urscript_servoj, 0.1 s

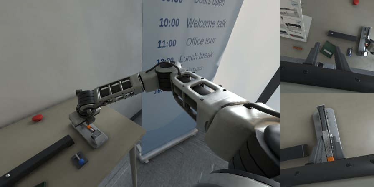R joints 91 28 -106 91 -121 55 64, 579 -81 815, 55 13 -83, 23 -97 0, 23. L joints 128 51 -86 121 -80 103 82, 389 201 1095, 46 11 -88, 23 -97 0, 36. Torso joints 312. Base. Camera 111 -56 1207, 67 -53 -52, -62 -78 0
servoj([1.5902, 0.4911, -1.8523, 1.5956, -2.1097, 0.9636, 1.1116]) # right
rq_move(201) # right
servoj([2.2370, 0.8918, -1.5056, 2.1034, -1.4050, 1.7903, 1.4240]) # left
rq_move(171) # left
set_torso([0.312])
set_base([0.000, 0.000, 0.0000])

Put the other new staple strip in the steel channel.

servoj([1.6424, 0.5024, -1.8318, 1.6267, -2.0470, 0.9869, 1.0591]) # right
rq_move(194) # right
servoj([2.2362, 0.8926, -1.5062, 2.1047, -1.4058, 1.7894, 1.4243]) # left
set_base([0.000, 0.000, 0.0002])
